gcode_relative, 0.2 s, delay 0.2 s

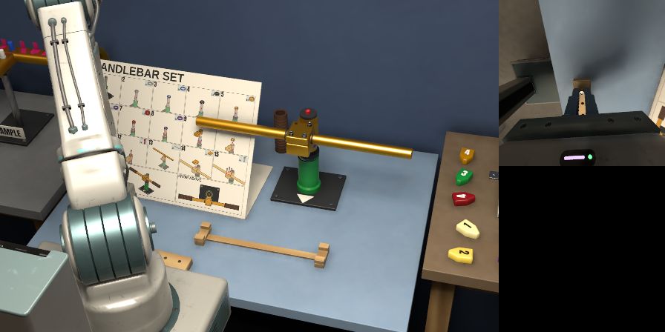R 353 186 818, 1 0 -100, 100 2 1, 10. Base. Camera -553 -461 1860, 73 28 -63, 31 -95 -6

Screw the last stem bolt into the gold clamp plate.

G91 G1 X0.4 Y-0.4 Z14.3 A0.0 B0.1 C0.3 S0.3
